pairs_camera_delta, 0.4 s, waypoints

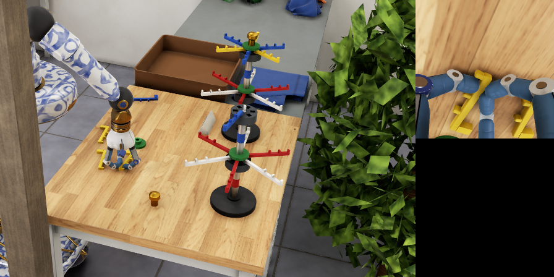R -280 92 1888, -8 84 54, -94 -25 24, 6, tips 0 -16 132, 5 6 131, -6 6 130. Base. Camera 1132, 7 -83 -55

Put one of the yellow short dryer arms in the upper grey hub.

position x=+54 y=-107 z=-105 rotation rx=-14.5 ry=+4.6 rz=+3.0 grip=-6 thumb thumb_x=+0 thumb_y=+12 thumb_z=-8 index index_x=-11 index_y=-9 index_z=-11 middle middle_x=+11 middle_y=-8 middle_z=-10 | base forward=+0 left=+0 turn_left=+0.0
